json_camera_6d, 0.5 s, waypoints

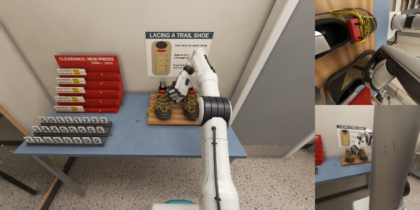R 67 -62 836, -73 33 61, 10 92 -38, 3, tips 24 49 154, 25 85 157, 9 61 105, -14 57 94, -31 55 85. Base. Camera 587, 0 -78 -63
{"arm": {"position": [0.067, -0.062, 0.836], "rotation": [0.681, 0.214, 0.701, 0.099, 0.921, -0.378], "gripper": 0.003, "thumb": [0.024, 0.049, 0.154], "index": [0.025, 0.085, 0.157], "middle": [0.009, 0.061, 0.105], "ring": [-0.014, 0.057, 0.094], "little": [-0.031, 0.055, 0.085]}, "base": [0.000, 0.000, 0.000]}

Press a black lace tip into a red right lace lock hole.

{"arm": {"position": [0.064, -0.060, 0.841], "rotation": [0.659, 0.225, 0.718, 0.075, 0.930, -0.360], "gripper": 0.004, "thumb": [0.024, 0.049, 0.154], "index": [0.025, 0.085, 0.156], "middle": [0.009, 0.062, 0.105], "ring": [-0.014, 0.057, 0.094], "little": [-0.030, 0.055, 0.085]}, "base": [0.000, 0.000, 0.000]}
